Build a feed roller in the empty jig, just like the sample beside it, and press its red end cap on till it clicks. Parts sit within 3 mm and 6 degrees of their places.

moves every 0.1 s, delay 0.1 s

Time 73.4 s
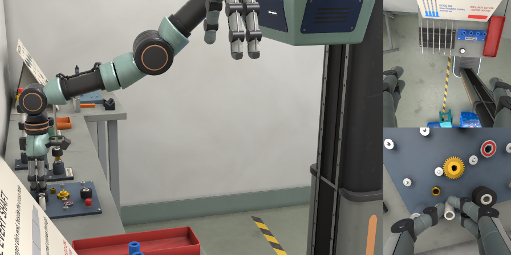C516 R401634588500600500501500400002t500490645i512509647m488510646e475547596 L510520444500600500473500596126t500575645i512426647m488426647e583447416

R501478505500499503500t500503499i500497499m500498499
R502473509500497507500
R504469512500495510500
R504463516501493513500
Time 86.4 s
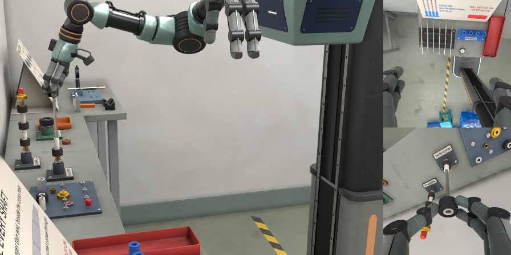C516 R403578628465594505484500401023t500480646i512520647m488520647e498540649 L510520445500600500473500596126t500575645i512426647m488426647e583447417

R502503500
R502504500
R501504500
R501503500
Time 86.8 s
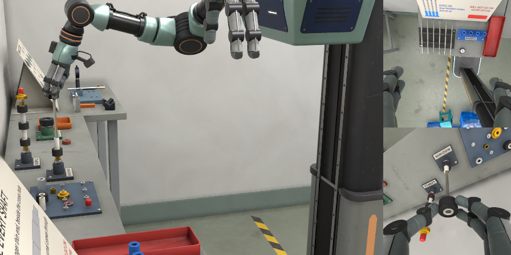C516 R403579628465594505484500401023t500480646i512520647m488520647e498541649 L510520445500600500473500596126t500575645i512426647m488426647e583447417

R501501500
hold
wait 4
R502498500
hold
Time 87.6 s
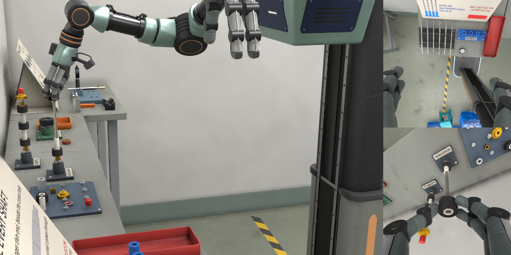C516 R403580628465594505484500401023t500480646i512520647m488520647e498541648 L510520445500600500473500596126t500575645i512426647m488426647e583447417

hold
hold
R501507500
R500517501
R501525501500500502500
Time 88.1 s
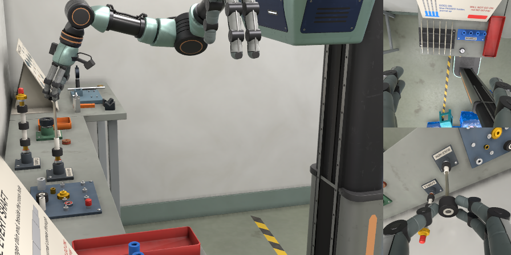C516 R404581628465594505484500401023t500480646i512520647m488520647e499542648 L510520445500600500473500596126t500575645i512426647m488426647e583447417

R502528501501500505500
R503531500501500506500
R502531500501500506500
R502531500
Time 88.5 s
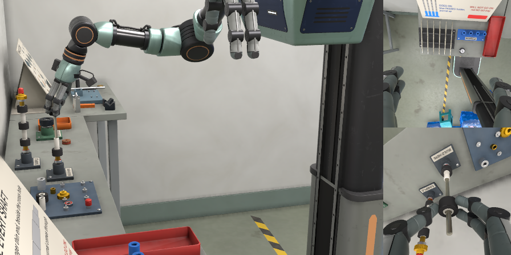C516 R403593628461592506484500401023t500480646i512520647m488520647e503546646 L510520445500600500473500596126t500575645i512426647m488426647e583447417

R502530500
R501525500
R501519500t500503499i500498499m500497499
R501510500t500501500i500499500m500499500
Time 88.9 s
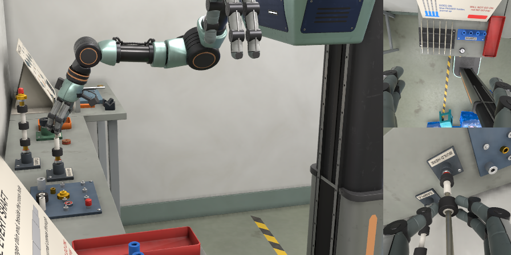C516 R404605628458591507484500401023t500480646i512520647m488520647e506551641 L510520444500600500473500596126t500575645i512426647m488426647e583447417

Rt500499500i500501500m500501500
R501500500t500498500i500502500m500502500
Rt500497500i500504500m500504500
Rt500496500i500505500m500505500
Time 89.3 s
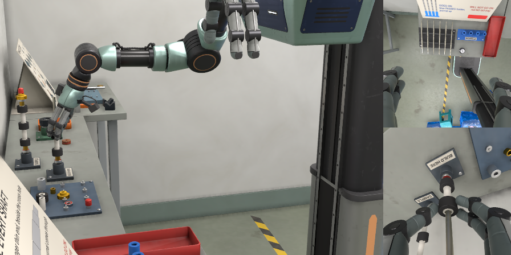C516 R404608628458590507484500401026t500478646i512521647m488521647e506552640 L510520444500600500473500596126t500575645i512426647m488426647e583447417

Rt500496500i500503500
Ri500502500
R503498501m500500499
R512496499
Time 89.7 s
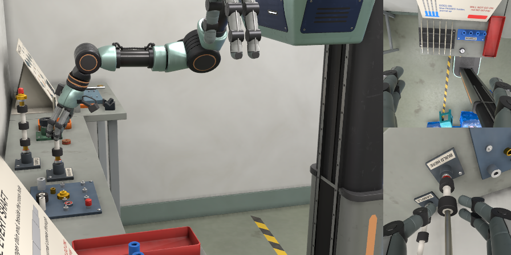C516 R404608628458590507484500401035t500474646i512525647m488526647e506552640 L510520444500600500473500596126t500575645i512426647m488426647e583447417

R521495495t500506500i500496500m500495500
R522499481499498500500t500506499i500489500m500490500
R517504466499497500500t500506499i500490500m500490500
R507509454499496499500t500506500i500495500m500494500
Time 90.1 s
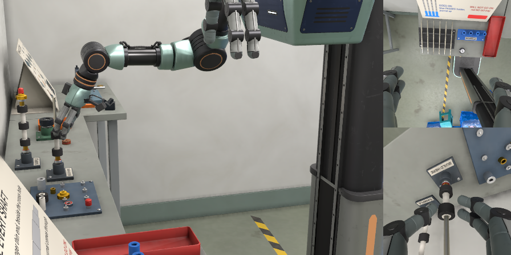C516 R410607625458590506485500401028t500477646i512522647m488522647e511552642 L510520445500600500473500596126t500575645i512426647m488426647e583447417

R500512447498496499500t500505500i500497500m500497500
R497514445498495499500t500501500
R498514448498495498500t500505497i500494498m500494498
R498514447498495497500t500501500i500499500m500499500
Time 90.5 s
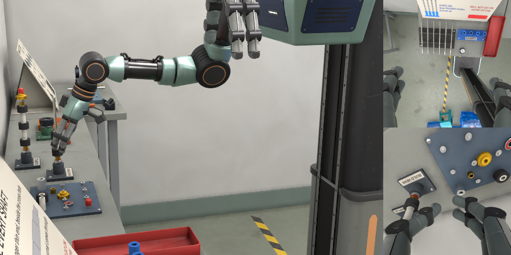C516 R411612605459591502491498400016t500483646i512516647m488515647e512561625 L510520444500600500473500596126t500575645i512426647m488426647e583446417

R498513447498495496500
R498512448497495495500m500502501
R497513448497496494500
R496514451498496493500
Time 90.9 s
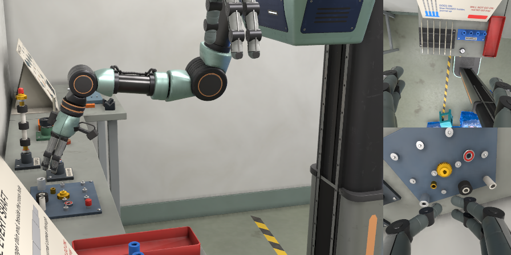C516 R409618583464593496498495400013t500484645i512514647m488514647e508565605 L510520444500600500473500596126t500575645i512426647m488426647e583447417

R497514456499497492500
R498511468500498492500
R499507481501499493500
R501503492
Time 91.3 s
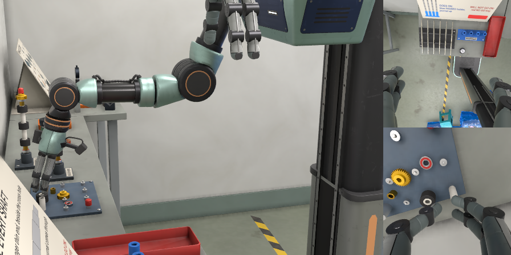C516 R408624564475597493502493400014t500484646i512514647m488514647e499562589 L510520444500600500473500596126t500575645i512426647m488426647e583447417

hold
R502500501500500500500
hold
R500499501
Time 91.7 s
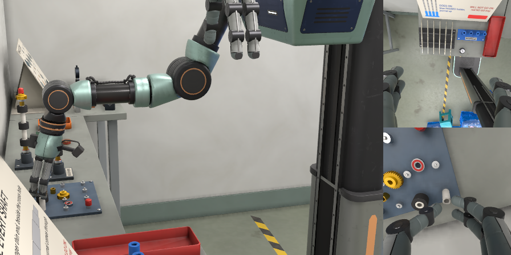C516 R408625562478597494502494400014t500484646i512514647m488514647e497561587 L510520444500600500473500596126t500575645i512426647m488426647e583447416

hold
hold
R500500502
R500500503
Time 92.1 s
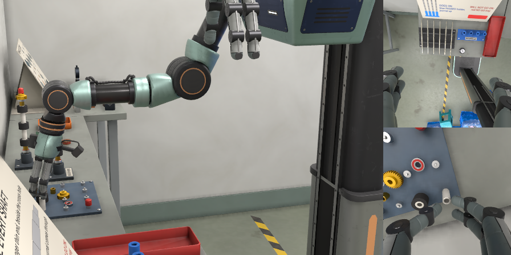C516 R408625562478597494502494400014t500484646i512514647m488514647e497561587 L510520444500600500473500596126t500575645i512426647m488426647e583447416

hold
hold
hold
R501501500501500497500
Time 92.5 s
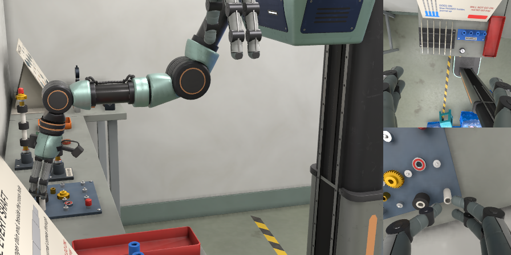C516 R407626562478597494502494400014t500484646i512514647m488514647e497561587 L510520444500600500473500596126t500575645i512426647m488426647e583447416

R501502500502500493500
R500504500503501490500
R500506501503501488500
R500506501503500488500
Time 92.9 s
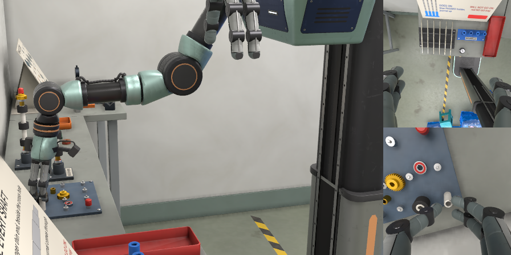C516 R408628562489599497501497400014t500484646i512514647m488514647e492558586 L510520444500600500473500596126t500575645i512426647m488426647e583447416

R501507501503500490500
R502510501
R502512501t500504500i500496500m500496500
R502509501t500505500i500495500m500495500
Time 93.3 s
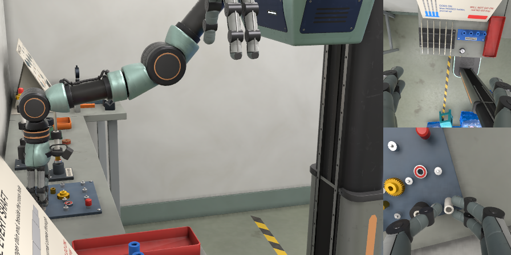C516 R408632562500600500500500400014t500484646i512514647m488514647e482551583 L510520444500600500473500596126t500575645i512426647m488426647e583447416

R501504501t500505500i500495500m500495500
Rt500505500i500495500m500494500
Rt500500499i500494500m500497500
Ri500494500m500500499
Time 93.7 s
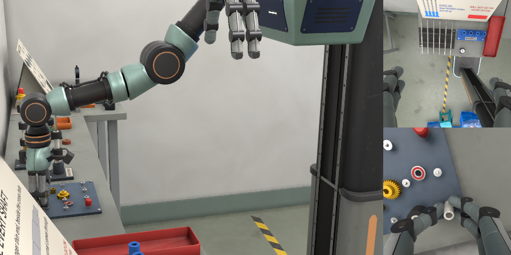C516 R408634562500600500500500400004t500488646i512510647m488510647e481551583 L510520444500600500473500596126t500575645i512426647m488426647e583447416

Rt500505498i500497498m500497498
Rt500509497i500497498m500495498
Rt500510497i500497497m500494498
Rt500507498m500495499
